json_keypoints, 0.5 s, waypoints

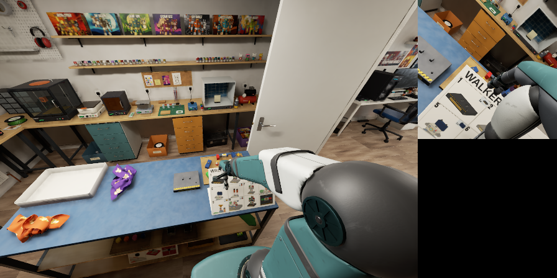R 446 20 1121, 0 1 -100, 100 0 0, 96, tips 15 -12 123, 21 106 124, 4 106 125. Base. Head -9 38. Camera 27 160 1708, 78 -12 -62, -15 -99 0
{"arm": {"points": [445.5, 18.9, 1241.3, 387.6, 19.3, 1121.3, 503.6, 19.8, 1121.3], "thumb": [15.0, -12.0, 123.1], "index": [21.2, 105.6, 124.3], "middle": [4.0, 106.3, 125.3]}, "base": [0.0, 0.0, 0.000], "head": [-0.154, 0.664]}

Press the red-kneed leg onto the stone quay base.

{"arm": {"points": [444.7, 18.9, 1241.9, 386.7, 19.4, 1122.0, 502.7, 19.8, 1121.9]}, "base": [49.8, 0.0, 0.000]}
